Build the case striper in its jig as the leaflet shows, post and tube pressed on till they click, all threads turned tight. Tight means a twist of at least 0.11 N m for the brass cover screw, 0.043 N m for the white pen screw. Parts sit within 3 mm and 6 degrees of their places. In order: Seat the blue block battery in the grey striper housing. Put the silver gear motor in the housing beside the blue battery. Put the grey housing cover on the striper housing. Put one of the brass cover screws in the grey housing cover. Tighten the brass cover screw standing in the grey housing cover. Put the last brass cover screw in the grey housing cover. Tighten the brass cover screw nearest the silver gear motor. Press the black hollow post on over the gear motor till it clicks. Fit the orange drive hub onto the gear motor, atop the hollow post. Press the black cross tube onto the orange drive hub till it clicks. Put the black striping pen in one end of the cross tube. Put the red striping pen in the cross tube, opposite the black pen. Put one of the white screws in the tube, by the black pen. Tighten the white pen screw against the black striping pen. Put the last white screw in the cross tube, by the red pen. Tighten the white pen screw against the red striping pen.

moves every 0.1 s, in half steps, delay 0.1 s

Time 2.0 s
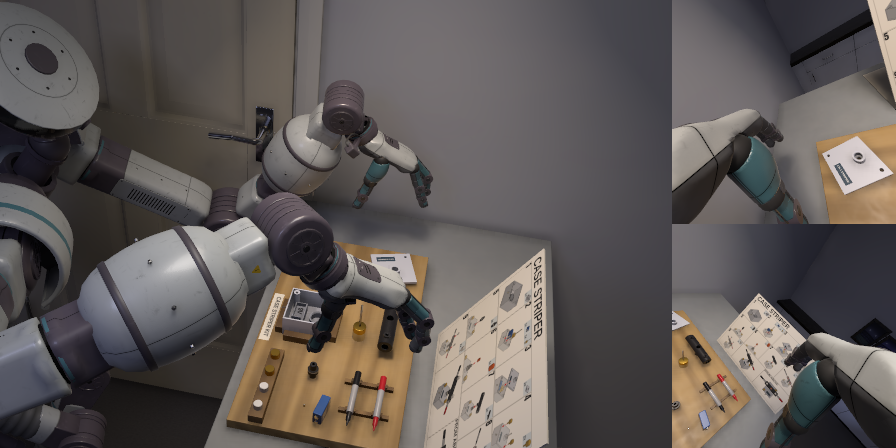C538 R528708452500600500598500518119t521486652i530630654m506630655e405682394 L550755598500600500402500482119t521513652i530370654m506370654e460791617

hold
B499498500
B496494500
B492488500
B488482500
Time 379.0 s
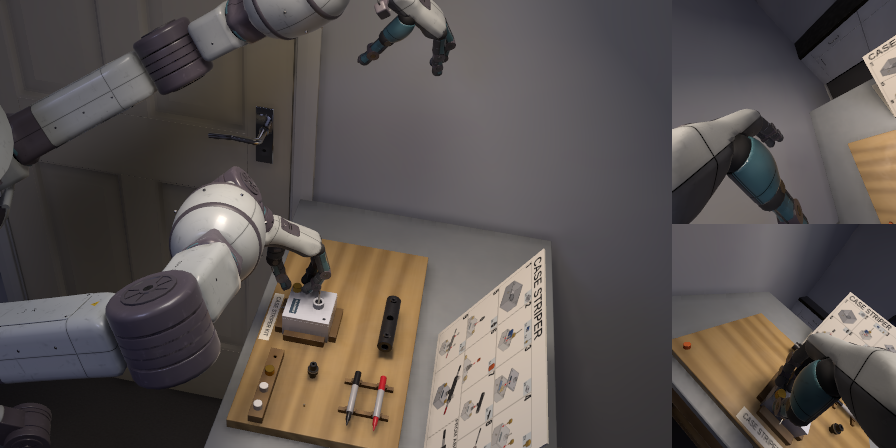C538 R502764538502600499599498516019t522537653i534576655m509577654e463681422 L545668590479593530403485479119t521514652i530370654m506370654e440674591

R500500498504412501500e480518429
R502498500504426501500t500501500
R502498498504434501500
R502500498502436500500
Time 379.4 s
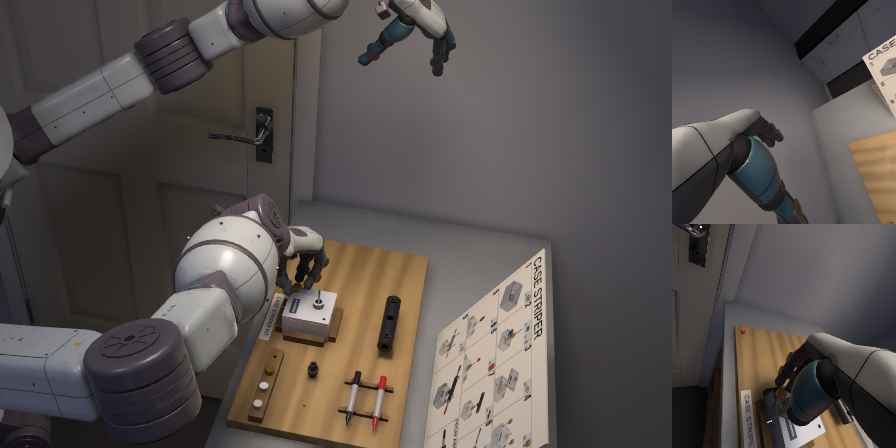C538 R502764538502600502570497571018t522538653i534576655m509577654e460685408 L545668590479593530403485479119t521514652i530370654m506370654e440674591

R502500498502438502500e511566475
R502500500502438502500e521598485
R502502500502436502500
R502502500502432502500
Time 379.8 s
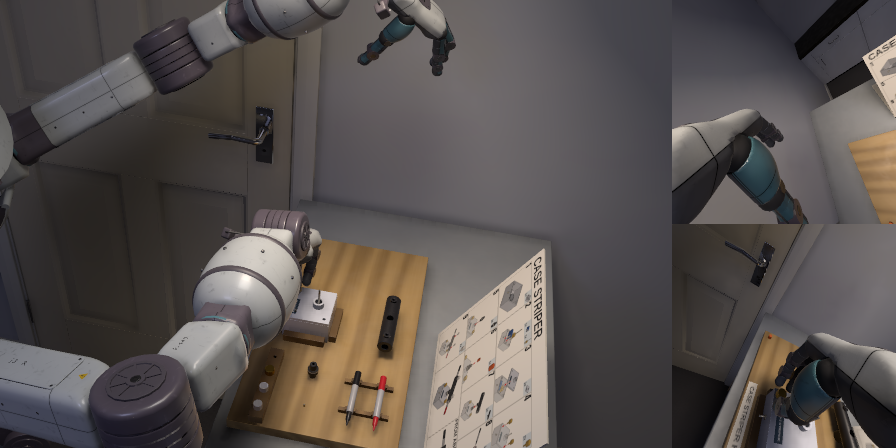C538 R502764538501600503533497594018t522538653i534576655m509577654e462698403 L545668590479593530403485479119t521514652i530370654m506370654e440674591

R504498501502428502500
R502500502500424502500
R502500502500414502500e531550567
R502502502500404502500
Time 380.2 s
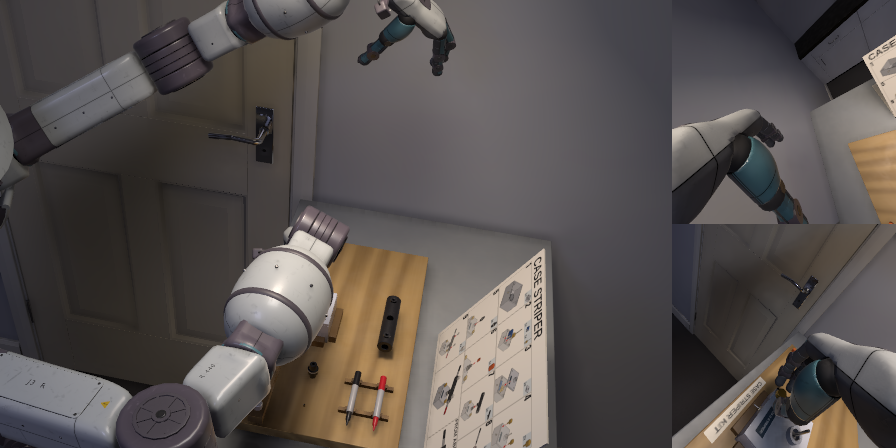C538 R503764537499600504484496599018t522538653i534576655m509577654e467714408 L545668590479593530403485479119t521514652i530370654m506370654e440674591

R502500502500394502500e535530610
R501502504498390502500
R501498504498388500500e525494631
R501498504498390500500e517480629
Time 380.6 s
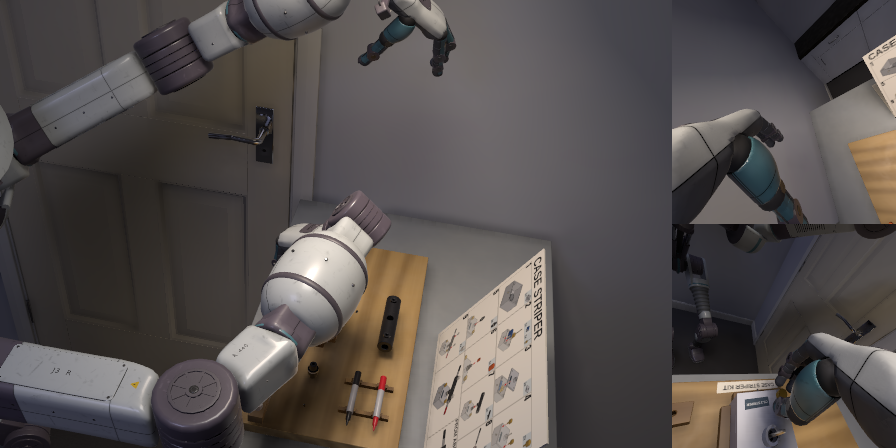C538 R503764537497600504423496564018t522538653i534576655m509577654e473721427 L545668590479593530403485479119t521514652i530370654m506370654e440674591

R500496502496404501500
R500498502496426501500e504480588
R500500502496454499500
R500498500
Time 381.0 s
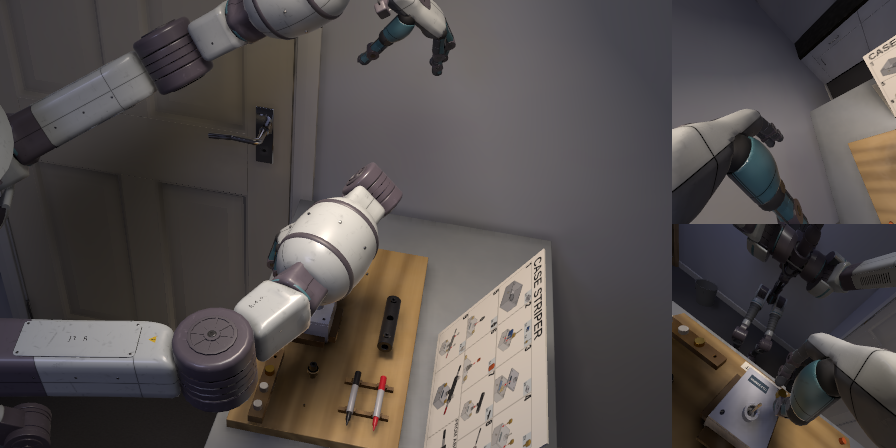C538 R503764538495600502400495503018t522539653i534576655m509577654e475718449 L545668590479593530403485479119t521514652i530370654m506370654e440674591

hold
hold
R500502500t500501500i500499500
R500504500t500505500i500496500m500496500e500496500
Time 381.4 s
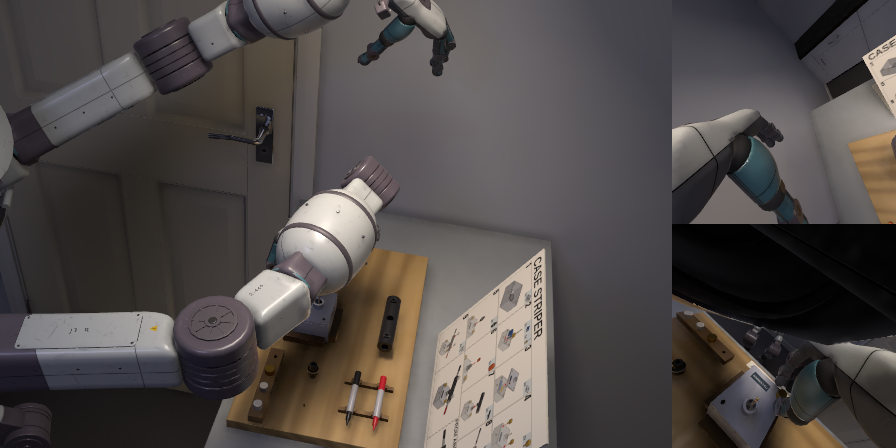C538 R503764538496600501400496495018t522539653i534576655m509577654e475717451 L545668590479593530403485479119t521514652i530370654m506370654e440674591

Ri500495500m500495500e500498500
R500502498t500505500i500495500m500495500
Rt499500500i500494500m500495500
R500502500500504500500i499494500m500500499
